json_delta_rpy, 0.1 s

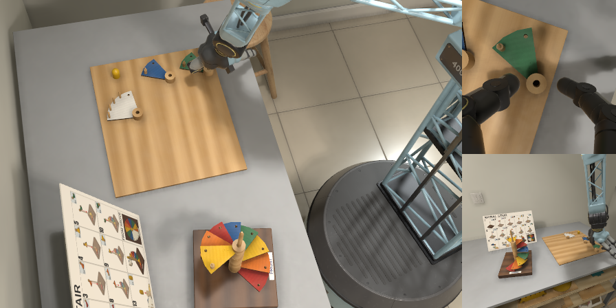R 484 -561 64, -2 -44 -90, -100 -4 4, 45, tips 0 -36 176, 30 125 157, 0 33 178, -30 124 157. Camera 987 345 1433, -27 -39 -88, -88 47 6

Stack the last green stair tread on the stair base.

{"arm": {"position": {"x": -0.3, "y": -0.3, "z": -5.9}, "grip": 0.23, "thumb": {"thumb_x": 0.0, "thumb_y": 1.2, "thumb_z": 0.0}, "middle": {"middle_x": 0.0, "middle_y": -1.3, "middle_z": -0.1}}}
